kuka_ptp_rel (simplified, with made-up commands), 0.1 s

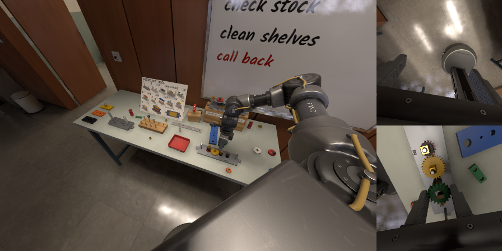R joints 88 60 -119 106 -60 -10 -86, 429 -433 113, 0 0 -100, 65 -76 1, 38. L joints -27 138 29 105 -69 37 136, 466 429 469, 0 0 -100, 0 -100 0, 110. Torso joints 904. Base. Head -28 46. Camera 122 -37 751, 61 -33 -72, -47 -88 0

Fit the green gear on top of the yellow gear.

R: PTP_REL {A1 0.13, A2 -0.05, A3 -0.22, A4 0.19, A5 0.08, A6 -0.06, A7 0.20}
R: GRIP(28.5)
L: PTP_REL {A1 -0.04, A2 -0.01, A3 -0.03, A4 -0.07, A5 0.02, A6 0.00, A7 -0.07}
